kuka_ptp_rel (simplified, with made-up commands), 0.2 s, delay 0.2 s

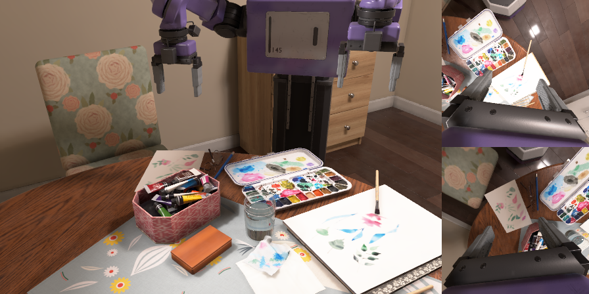R joints 132 39 52 90 91 99 -172, 541 -227 231, 0 0 -100, 0 100 0, 94. L joints 157 3 7 88 18 -82 30, 533 220 279, 0 0 -100, 0 100 0, 94. Torso joints 659. Camera 1380 199 549, -83 -31 -46, -33 94 -4

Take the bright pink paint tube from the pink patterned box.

R: PTP_REL {A1 -1.89, A2 -0.43, A3 1.13, A4 -1.54, A5 0.96, A6 -1.84, A7 8.36}
R: GRIP(36.1)
L: PTP_REL {A1 0.05, A2 3.70, A3 1.76, A4 1.41, A5 -2.32, A6 3.20, A7 -8.02}
L: GRIP(48.5)
